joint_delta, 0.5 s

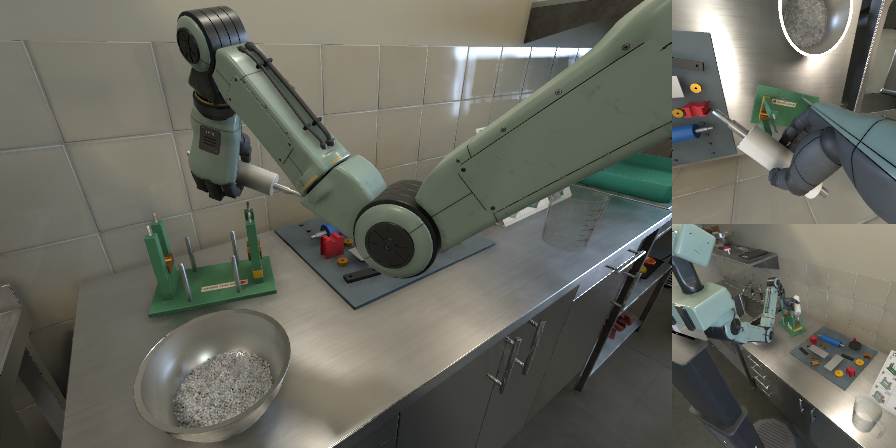R joints -9 39 96 -15 -109 -115, 742 1 257, 57 -66 -48, -2 58 -81, 39, tips 20 28 148, 27 86 150, 5 86 150, -16 84 146. Torso joints 750. Base. Camera 209 378 448, 55 -71 -45, -79 -61 -2

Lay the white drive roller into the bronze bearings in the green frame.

R456566296516507316485t499531490i500481495m501491497r500495499 B500500500
